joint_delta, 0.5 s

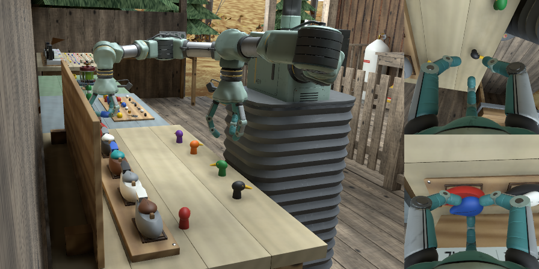R joints 89 43 -92 71 -123 106 116, 590 -344 110, 0 0 -100, 53 85 0, 37, tips 0 -28 133, 22 11 132, -24 12 132. L joints 109 54 -101 137 -111 103 -86, 341 224 185, -1 0 -100, -71 -70 0, 46, tips 0 31 146, 27 -16 146, -27 -16 146. Torso joints 403. Base. Camera 830 1241 507, -36 -89 -28, -93 36 4

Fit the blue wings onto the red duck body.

R470487514397498477546485t500522485i475488481m527482478 L500500500500500500500501i500500500m500500500 B500500500
